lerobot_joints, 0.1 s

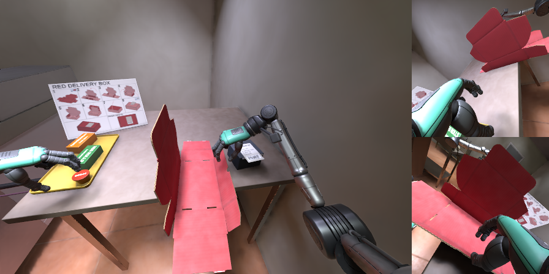R joints 47 25 -10 88 76 -101 -57, 533 -166 920, 2 17 -98, 10 98 18, 32, tips 15 23 125, 23 70 126, 6 70 125, -10 40 66, -22 39 60. L joints 19 58 9 96 104 -77 -53, 497 350 947, 17 -28 -95, -52 79 -33, 70, tips 15 -4 124, 23 -88 125, 6 -90 125, -10 -40 66, -21 -39 60. Torso joints 219. Base. Head -10 26. Camera 160 -16 1286, 81 -16 -57, -18 -98 3
{"right_j1.pos": 47.2, "right_j2.pos": 24.7, "right_j3.pos": -9.9, "right_j4.pos": 87.9, "right_j5.pos": 76.5, "right_j6.pos": -101.1, "right_j7.pos": -57.0, "right_grip.pos": 33, "right_thumb_x.pos": 15.2, "right_thumb_y.pos": 23.0, "right_thumb_z.pos": 124.6, "right_index_x.pos": 23.4, "right_index_y.pos": 69.7, "right_index_z.pos": 125.6, "right_middle_x.pos": 6.2, "right_middle_y.pos": 69.7, "right_middle_z.pos": 125.4, "right_ring_x.pos": -9.9, "right_ring_y.pos": 40.3, "right_ring_z.pos": 66.4, "right_little_x.pos": -21.6, "right_little_y.pos": 38.9, "right_little_z.pos": 59.7, "left_j1.pos": 19.4, "left_j2.pos": 58.4, "left_j3.pos": 8.8, "left_j4.pos": 96.0, "left_j5.pos": 104.3, "left_j6.pos": -77.0, "left_j7.pos": -52.6, "left_grip.pos": 73, "left_thumb_x.pos": 14.8, "left_thumb_y.pos": -3.9, "left_thumb_z.pos": 124.3, "left_index_x.pos": 23.3, "left_index_y.pos": -88.1, "left_index_z.pos": 125.5, "left_middle_x.pos": 6.0, "left_middle_y.pos": -90.3, "left_middle_z.pos": 125.2, "left_ring_x.pos": -9.9, "left_ring_y.pos": -39.7, "left_ring_z.pos": 65.7, "left_little_x.pos": -21.1, "left_little_y.pos": -39.0, "left_little_z.pos": 59.6, "t1.pos": 218.5, "forward.pos": 0.0, "left.pos": 0.0, "turn_left.pos": 0.0, "pan.pos": -10.2, "tilt.pos": 25.7}

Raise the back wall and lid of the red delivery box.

{"right_j1.pos": 47.1, "right_j2.pos": 24.7, "right_j3.pos": -9.8, "right_j4.pos": 88.0, "right_j5.pos": 76.5, "right_j6.pos": -101.2, "right_j7.pos": -56.9, "right_grip.pos": 27, "right_thumb_x.pos": 15.2, "right_thumb_y.pos": 27.6, "right_thumb_z.pos": 124.1, "right_index_x.pos": 23.4, "right_index_y.pos": 66.7, "right_index_z.pos": 125.1, "right_middle_x.pos": 6.2, "right_middle_y.pos": 67.2, "right_middle_z.pos": 124.9, "right_ring_x.pos": -9.9, "right_ring_y.pos": 40.4, "right_ring_z.pos": 65.8, "right_little_x.pos": -21.4, "right_little_y.pos": 38.9, "right_little_z.pos": 59.6, "left_j1.pos": 23.7, "left_j2.pos": 58.4, "left_j3.pos": 7.0, "left_j4.pos": 91.5, "left_j5.pos": 106.6, "left_j6.pos": -80.5, "left_j7.pos": -56.7, "left_grip.pos": 64, "left_thumb_x.pos": 14.8, "left_thumb_y.pos": -8.9, "left_thumb_z.pos": 124.3, "left_index_x.pos": 23.3, "left_index_y.pos": -83.4, "left_index_z.pos": 125.5, "left_middle_x.pos": 6.0, "left_middle_y.pos": -85.3, "left_middle_z.pos": 125.1, "left_ring_x.pos": -10.0, "left_ring_y.pos": -39.8, "left_ring_z.pos": 65.7, "left_little_x.pos": -20.7, "left_little_y.pos": -39.0, "left_little_z.pos": 59.4, "t1.pos": 218.5, "forward.pos": 0.1, "left.pos": -0.1, "turn_left.pos": 0.0, "pan.pos": -10.0, "tilt.pos": 25.8}
